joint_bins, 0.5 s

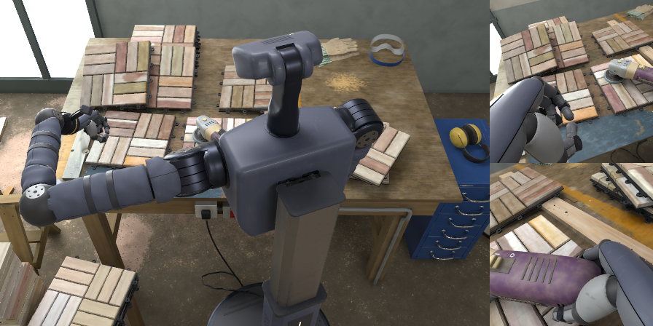R joints 6 -1 -49 92 -44 -90 142, 476 -32 71, 63 20 -75, 19 -98 -10, 38, tips 14 12 127, 20 72 125, 3 58 126, -12 58 122, -28 60 109. L joints 50 87 -55 99 123 -53 -13, 471 381 323, -16 -44 -88, -94 34 0, 0, tips 18 -37 106, 19 -56 108, 6 -44 74, -10 -40 66, -21 -39 60. Torso joints 830. Base. Camera -650 366 1380, 62 -24 -75, -36 -93 1

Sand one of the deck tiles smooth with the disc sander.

170 125 90 96 164 123 149 62 129 128 128 128 128 128 128 128 128 128 128 128 128 128 128 128 129 128 129 128 129 128 0 128 128 128 128 128 128 128 128 128 128 128 128 128 128 128 128 128 128 128
